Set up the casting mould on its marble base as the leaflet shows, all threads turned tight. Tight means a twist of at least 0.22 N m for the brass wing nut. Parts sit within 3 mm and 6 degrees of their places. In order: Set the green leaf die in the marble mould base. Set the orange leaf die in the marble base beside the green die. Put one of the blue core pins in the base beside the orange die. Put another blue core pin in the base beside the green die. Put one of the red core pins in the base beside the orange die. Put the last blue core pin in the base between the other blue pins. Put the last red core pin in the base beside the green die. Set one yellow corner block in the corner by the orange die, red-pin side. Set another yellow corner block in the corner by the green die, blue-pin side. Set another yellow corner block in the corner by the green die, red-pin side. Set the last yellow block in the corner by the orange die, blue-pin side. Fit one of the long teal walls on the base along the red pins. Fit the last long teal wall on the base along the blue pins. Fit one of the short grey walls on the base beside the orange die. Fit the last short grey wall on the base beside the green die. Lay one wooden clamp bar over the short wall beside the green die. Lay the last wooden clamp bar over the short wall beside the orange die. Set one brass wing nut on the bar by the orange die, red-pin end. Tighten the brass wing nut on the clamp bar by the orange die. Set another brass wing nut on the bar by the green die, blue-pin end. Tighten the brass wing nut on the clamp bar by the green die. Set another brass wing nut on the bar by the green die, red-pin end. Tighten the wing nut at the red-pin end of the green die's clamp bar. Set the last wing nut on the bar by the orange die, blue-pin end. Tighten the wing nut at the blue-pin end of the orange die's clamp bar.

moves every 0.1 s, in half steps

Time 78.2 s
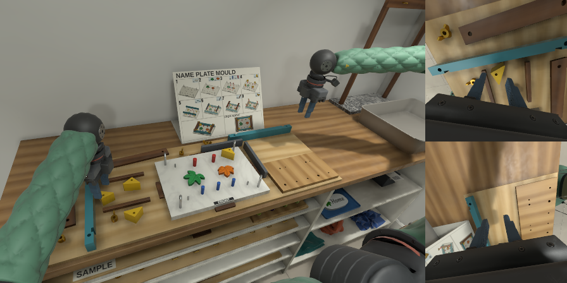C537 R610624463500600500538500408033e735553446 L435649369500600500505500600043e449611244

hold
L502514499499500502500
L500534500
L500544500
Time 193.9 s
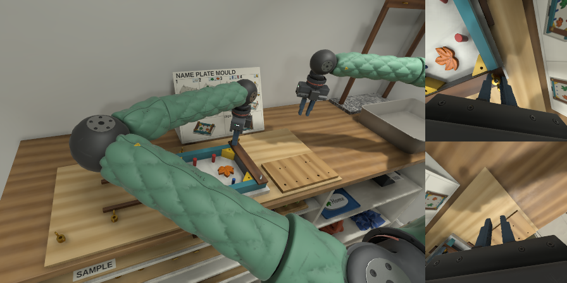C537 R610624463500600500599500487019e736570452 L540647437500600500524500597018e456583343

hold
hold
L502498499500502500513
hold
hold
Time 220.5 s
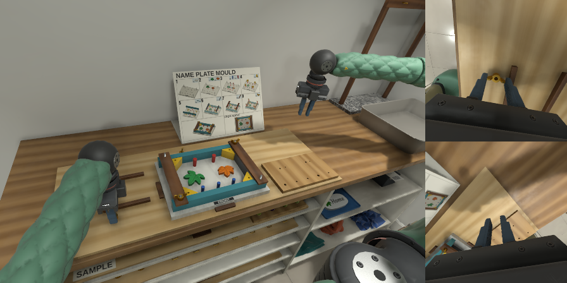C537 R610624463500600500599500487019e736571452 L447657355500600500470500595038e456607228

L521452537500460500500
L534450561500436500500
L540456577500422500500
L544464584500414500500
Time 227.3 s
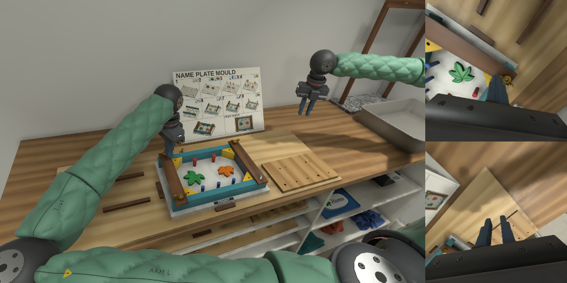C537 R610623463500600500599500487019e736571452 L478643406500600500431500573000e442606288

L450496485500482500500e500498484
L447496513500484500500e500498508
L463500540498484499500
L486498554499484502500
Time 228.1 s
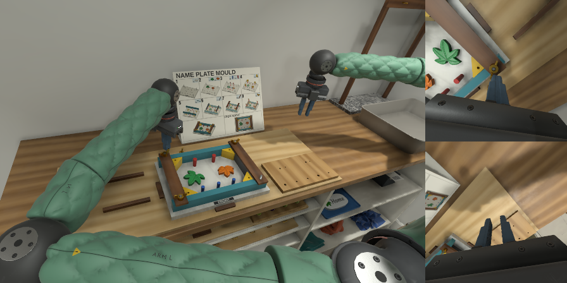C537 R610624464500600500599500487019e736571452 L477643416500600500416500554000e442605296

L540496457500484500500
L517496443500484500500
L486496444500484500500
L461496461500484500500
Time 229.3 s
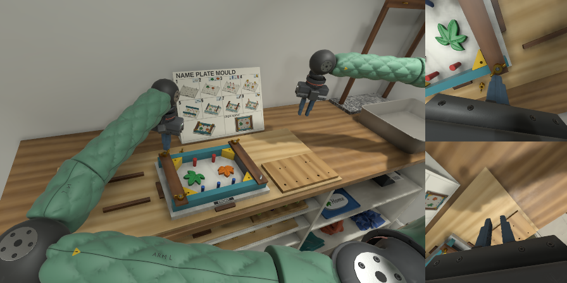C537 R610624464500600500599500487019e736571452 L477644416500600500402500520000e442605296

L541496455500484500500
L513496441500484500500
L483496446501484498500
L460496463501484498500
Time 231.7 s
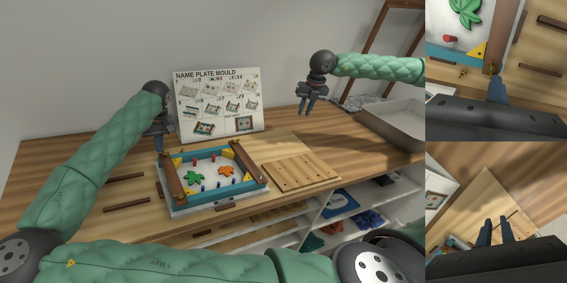C537 R610624463500600500599500487019e736570452 L469644413500600500409500459000e442605291

hold
hold
hold
L503488495500502500500
L505482491500506500529
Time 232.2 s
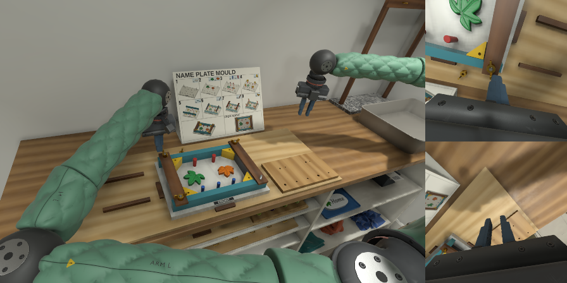C537 R610624463500600500599500487019e736570452 L469643413500600500408500461000e442605291

L513482489500516500500
L524486488500524500500
L528492489500518500500
L523500492
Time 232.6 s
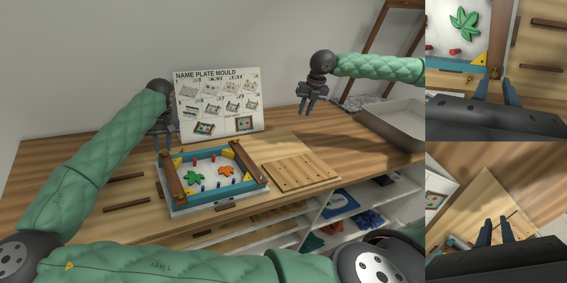C537 R610624463500600500599500487019e736570452 L474641411500600500404500472029e442605290

L516510496
L507518498
L502520499
L501516498
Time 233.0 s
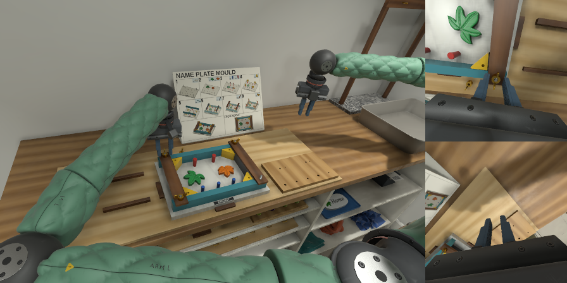C537 R610624463500600500599500487019e736570452 L475646411500600500404500472029e442606290

L502506499
L502500499
hold
L502496499500500500471
L502496499
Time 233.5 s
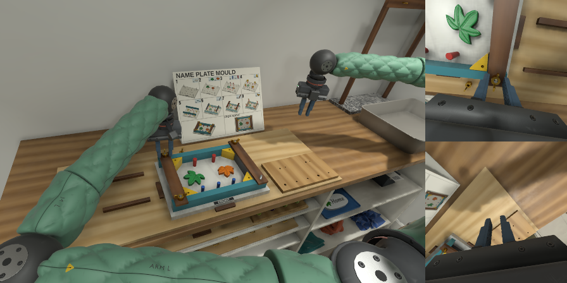C537 R610624463500600500599500487019e736570452 L475646411500600500404500472029e442606289

hold
hold
L500496500499506502500
L500496500499538502500e501496513
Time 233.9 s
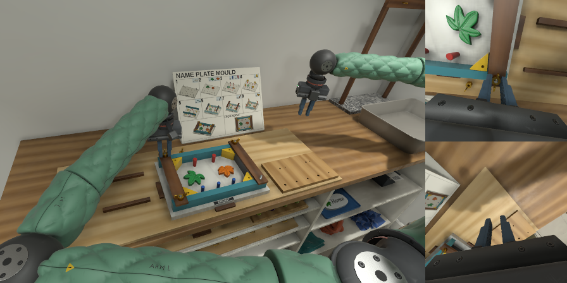C537 R610624463500600500599500487019e736570452 L475646411500600500403500474018e442607290

L500496500500574500500
L501496498500592500500
L501496498502594501500
L501496498502596501500e501502511
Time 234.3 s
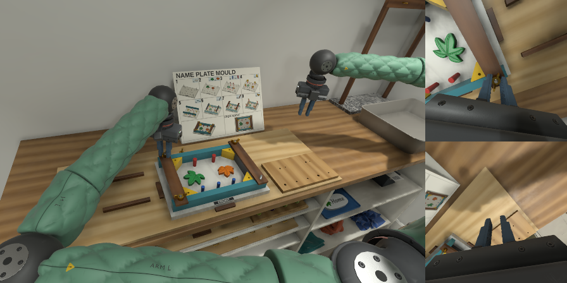C537 R610624463500600500599500487019e736570452 L475646411500600500406500535018e442607289

L502496499500594500500
L502496499499596502500
L502496499500594500500e501502513
L502496499500594500500
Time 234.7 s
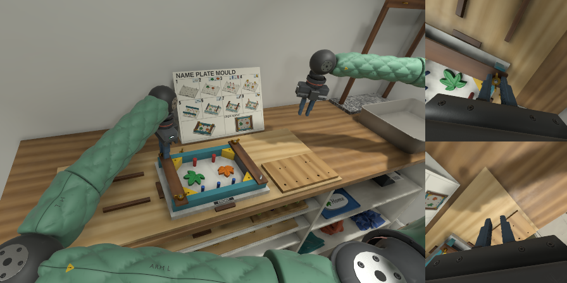C537 R610624463500600500599500487019e736570452 L475646411500600500451500587018e442607289

L502496499500596500500
L502496499500596500500e501502513
L502496499500588500500
L502496499500558500500
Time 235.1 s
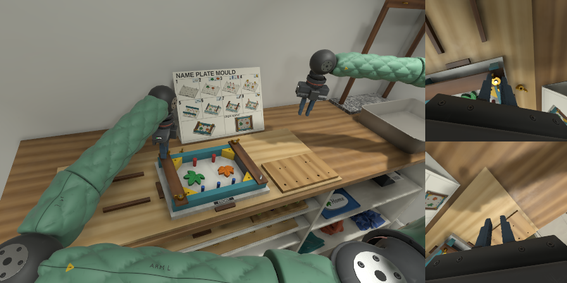C537 R610624463500600500599500487019e736570452 L475646411500600500516500599019e442607289

L502496499
hold
hold
L502496499500504500512
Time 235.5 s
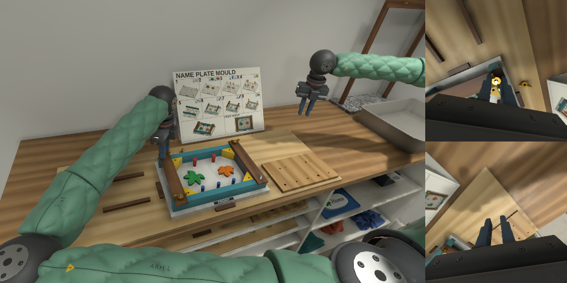C537 R610624463500600500599500487019e736570452 L475646411500600500524500597019e442607290

hold
hold
hold
L502486499500500500515
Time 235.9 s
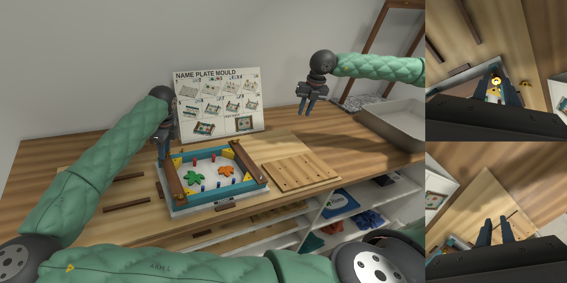C537 R610624463500600500599500487019e736570452 L475646411500600500526500597040e442607290

L504466501
L510450511500498500500
L520446526500496500500e503484550
L531464548499492502500e504486569
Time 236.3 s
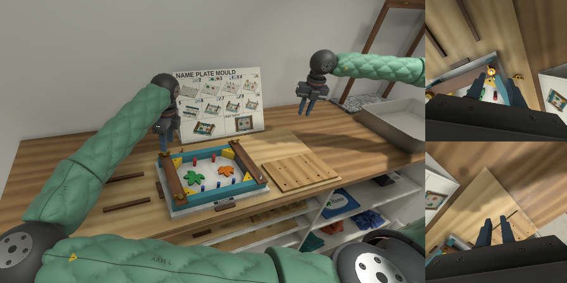C537 R610624463500600500599500487019e736570452 L476638414501600500524500597046e442605294

L541496565499488502500e508496587
L545530572500488500500e511504590
L542550569500488500500e511516582
L531550554502490501500e511522567
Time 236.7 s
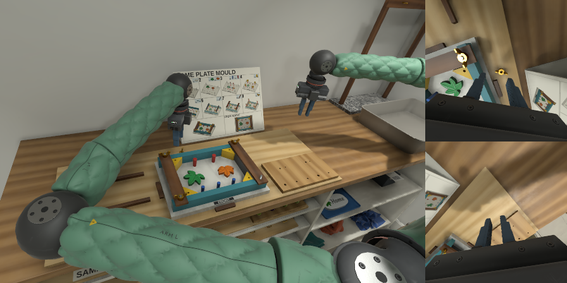C537 R610624464500600500599500487019e736571452 L486644430500600499515501599046e444605310

L521544528e507518537
L510530509
L504510501500500500500
hold
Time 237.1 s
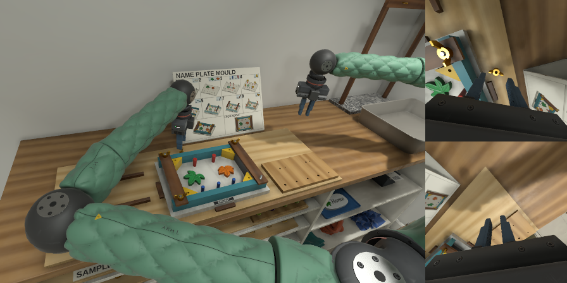C537 R610623463500600500599500487019e736571452 L487650433500600500513500599046e444607314

hold
hold
hold
hold
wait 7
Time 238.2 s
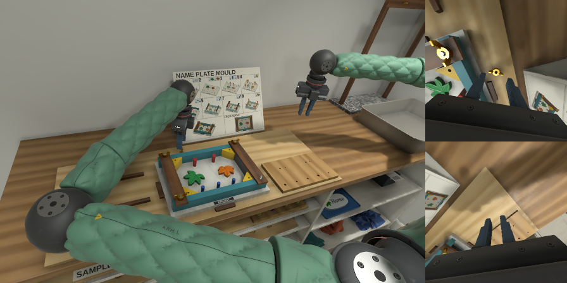C537 R610624463500600500599500487019e736571452 L487650433500600500513500599046e445607314

L504516499500498500500e501502511
L504536499500496500500
L502542499
L503536497
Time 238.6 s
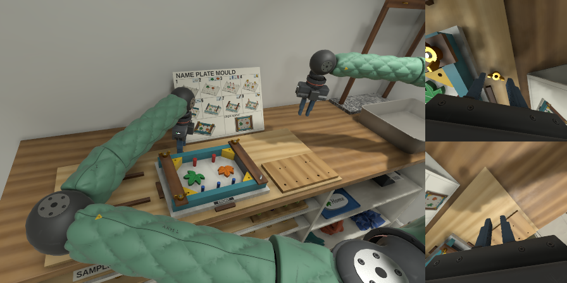C537 R610624463500600500599500487019e736570452 L487657433500600500512500599046e444608314

L502518499
hold
hold
L502496499500500500460
L502496499500500500460
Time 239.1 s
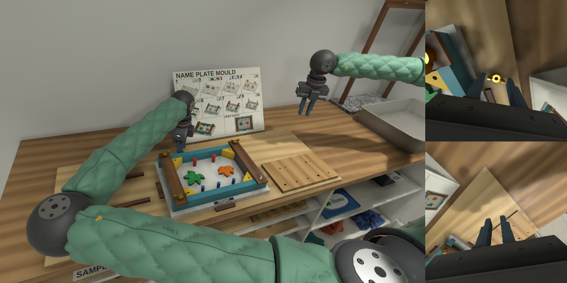C537 R610624463500600500599500487019e736570452 L487659433500600500512500599046e444609314

L502496499500500500460
L502496499502500501460
hold
hold
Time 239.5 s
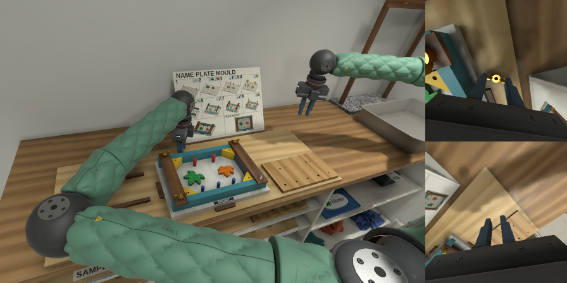C537 R610624463500600500599500487019e736570452 L487659433500600500512500599038e444609313

hold
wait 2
L504478499500498500500
L507456498500496500500
L517432490500486500500
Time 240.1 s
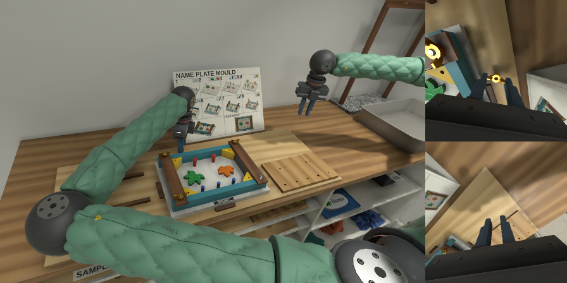C537 R610624463500600500599500487019e736570452 L488654432500600500509500600038e444608314

L532420482500472500500e503472511
L549422470500452500500
L567432460498436499500
L581452453498424499500
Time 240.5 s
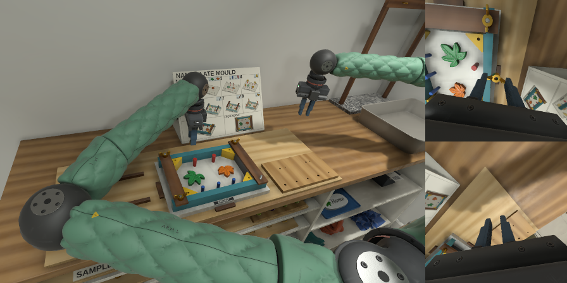C537 R610624463500600500599500487019e736570452 L500638425500600500470500595038e444603313

L588468451498416499500
L588482449498414499500e503490513
L589490447500414500500e503490513
L588496449500416500500e504492518
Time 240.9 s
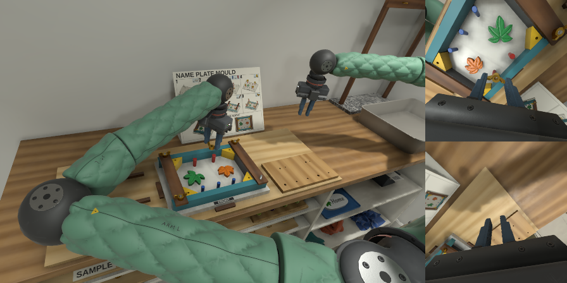C537 R610624463500600500599500487019e736570452 L518635415499600500419499559038e445600314

L590498449501414498500e506490522
L591500447499412498500
L588500449498414499500
L590500449500414500500
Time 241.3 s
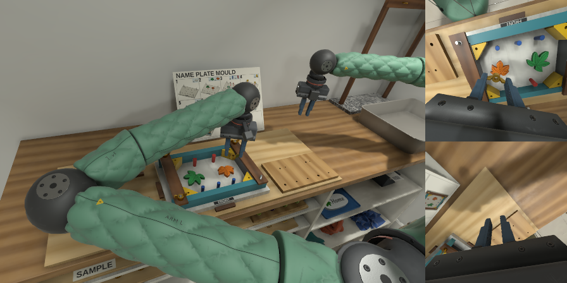C537 R610624463500600500599500487019e736570452 L537636404499600500400499498038e446597318

L588500451500416500500e512486542
L583500452501420498500e512484540
L581502451500420500500e513482545
L569506458498434499500
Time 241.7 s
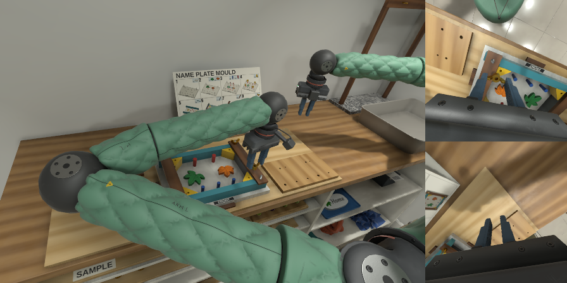C537 R610624463500600500599500487019e736570452 L554637394499600500418499443038e448593326

L549510472498454499500
L527510484501474498500
hold
L503498497500498500500
